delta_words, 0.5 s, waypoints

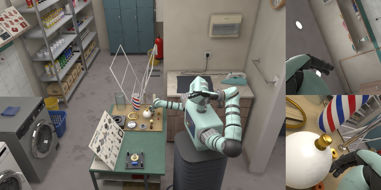R 15 1433 1748, 0 100 -1, -42 1 91, 43, tips 13 12 105, 20 67 106, 6 67 105. L 239 709 922, -71 21 -67, 68 44 -58, 81, tips 13 10 103, 18 -89 104, 3 -90 105. Base. Camera 2340, -3 57 82, 100 6 0

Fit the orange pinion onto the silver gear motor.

R left 1 down 1 near 1 tipaway 0t500500500i500500500m500500501 L right 0t500500500i500500500 B500500500
